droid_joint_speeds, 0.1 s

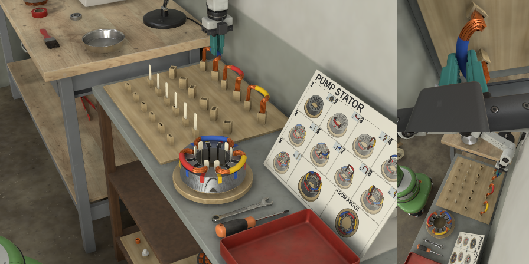R joints -39 72 92 49 -77 -78 85, 935 102 98, 0 0 -100, -99 11 0, 14. Torso joints 535. Base. Camera -132 -1470 1007, 44 71 -55, 84 -54 -1

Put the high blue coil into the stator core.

[-0.08, 0.15, -0.07, 0.23, -0.03, -0.20, -0.11, 1.00, 0.000, 0.000, 0.000, 0.00]
